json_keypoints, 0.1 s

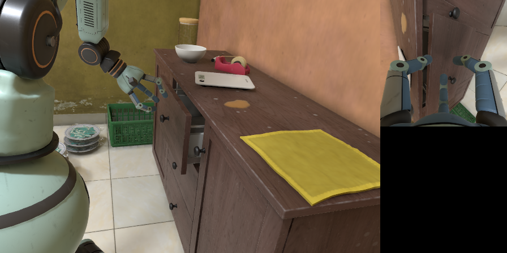R 443 203 764, 59 -51 -63, -28 60 -75, 46, tips 0 -34 146, 25 15 145, -25 15 145. Camera -176 -478 1115, 69 59 -43, 68 -73 9
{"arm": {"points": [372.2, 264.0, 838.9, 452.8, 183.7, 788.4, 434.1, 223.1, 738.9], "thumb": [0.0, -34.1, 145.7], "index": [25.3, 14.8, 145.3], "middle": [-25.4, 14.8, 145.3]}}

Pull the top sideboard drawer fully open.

{"arm": {"points": [358.6, 301.2, 795.0, 450.3, 221.6, 762.7, 429.9, 257.6, 701.2], "thumb": [0.0, -35.2, 146.6], "index": [30.6, 17.4, 147.0], "middle": [-30.7, 17.4, 147.0]}}
